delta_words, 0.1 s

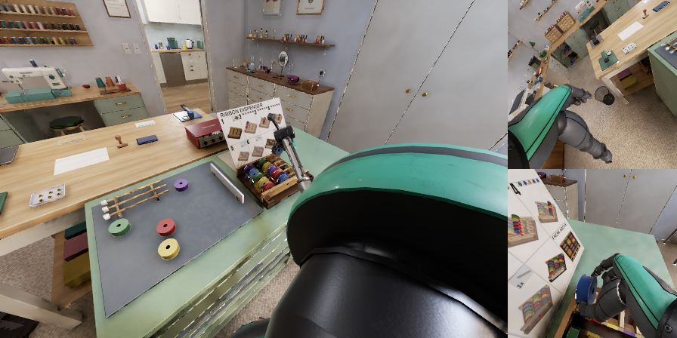R 143 452 718, -30 86 42, 81 -1 59, 33, tips 16 15 124, 15 80 126, 6 45 62, -10 43 56, -22 42 51. L -564 107 -185, 0 100 0, 74 0 -67, 96, tips 15 12 123, 21 -106 124, 4 -106 125, -13 -107 122, -28 -104 102. Base. Head -48 37. Camera 562, 3 63 77, 100 -4 0

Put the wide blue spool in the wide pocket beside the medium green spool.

R left 3 down 23 away 2 tipaway 3 tipleft 2 close 15t501512498i501488499m500499501r500499500l501500500 L right 0 tipaway 0 B500500500
